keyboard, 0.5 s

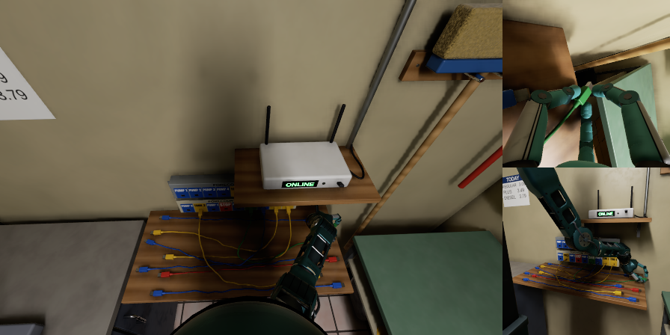R 342 821 440, 69 66 30, 66 -39 -64, 23, tips 0 -19 152, 17 10 153, -18 11 152. Base. Camera 1733, 0 73 68, 100 0 0

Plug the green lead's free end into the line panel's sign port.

> f1 x9 index -6 -3 0
